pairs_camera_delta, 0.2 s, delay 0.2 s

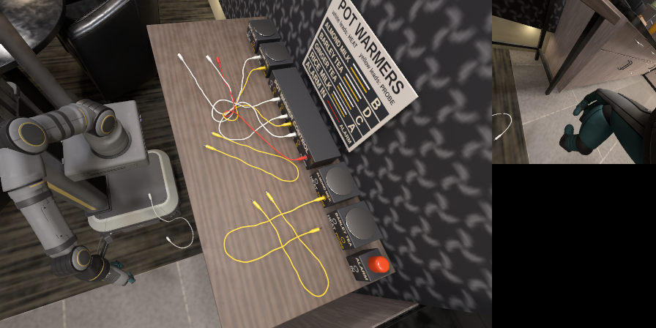R -393 345 776, -24 20 95, 70 71 3, 11, tips 14 23 90, 14 56 91, 6 37 62. Base. Camera 1591, 16 -40 -90

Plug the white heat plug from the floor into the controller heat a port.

position x=-6 y=+17 z=+37 grip=+1 thumb thumb_x=+0 thumb_y=+0 thumb_z=+0 index index_x=+0 index_y=+0 index_z=+0 middle middle_x=+0 middle_y=+0 middle_z=+0
